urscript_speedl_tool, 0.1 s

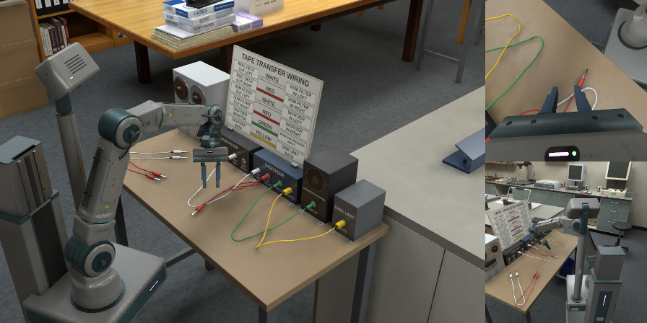R -111 1001 1478, 1 87 -50, -100 1 -1, 31. Base. Camera 1086, 0 53 85, 100 1 0

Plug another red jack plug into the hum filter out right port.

speedl(in_tool([0.015, 0.067, 0.062, -0.57, -0.05, 1.02]), a=5)
rq_move(183)
set_base([0.000, 0.000, 0.00])
